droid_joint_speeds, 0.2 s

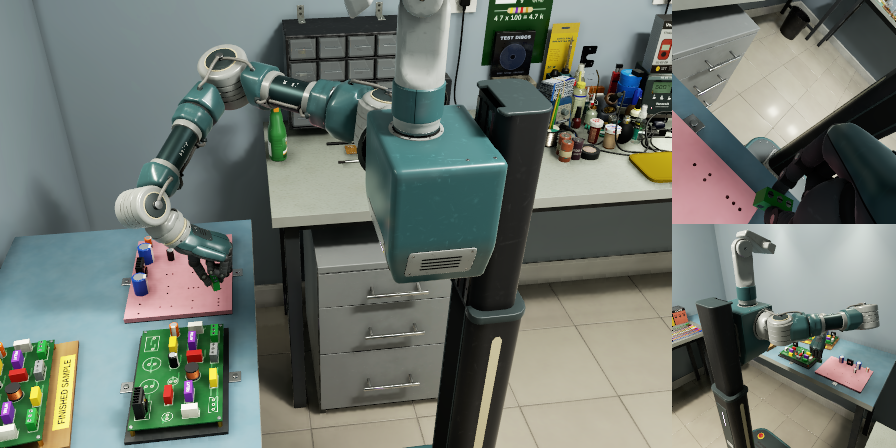R joints 95 42 -116 104 -64 93 45, 386 -166 76, 0 0 -100, -98 -20 0, 0, tips 15 36 124, 18 58 126, 6 44 67, -10 40 60, -21 40 54. Torso joints 671. Base. Camera 295 856 885, -12 -82 -56, -99 14 0

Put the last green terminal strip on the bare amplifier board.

[0.16, -0.61, -0.10, 0.14, -0.24, 0.19, -0.69, 1.00, 0.000, 0.000, 0.000, 0.000, -0.005, 0.000, 0.000, 0.000, -0.007, 0.000, 0.004, -0.006, -0.001, 0.003, -0.005, -0.021, 0.000, 0.000, 0.00]
